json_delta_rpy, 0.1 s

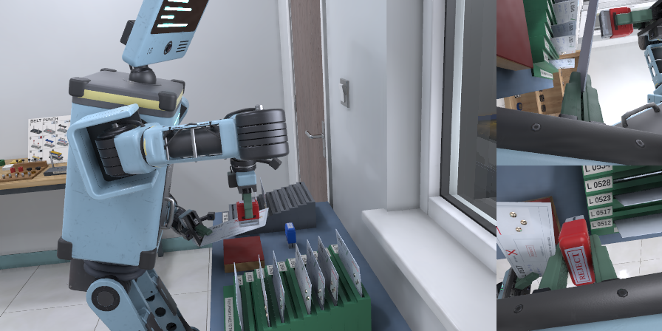R 296 -92 214, 0 3 -100, 5 -100 -3, 26. L 175 50 99, 50 -86 12, -35 -7 93, 0. Base. Camera 260 -1280 681, 4 96 -27, 99 -6 -8

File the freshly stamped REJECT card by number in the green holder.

{"right": {"position": {"x": 3.2, "y": -16.5, "z": 16.7}, "grip": 0.00}, "left": {"position": {"x": 2.6, "y": -4.3, "z": 4.4}, "rotation": {"roll": 1.4, "pitch": -3.1, "yaw": -2.2}}}
